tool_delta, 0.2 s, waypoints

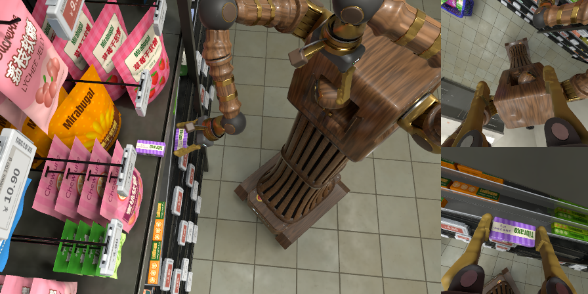R -134 1021 459, -79 62 3, 4 0 100, 79. L 202 610 408, 0 100 0, -64 0 77, 100. Camera 2208, -1 92 39, 100 1 0

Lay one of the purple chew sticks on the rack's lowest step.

R505511545501500499490 L500501500
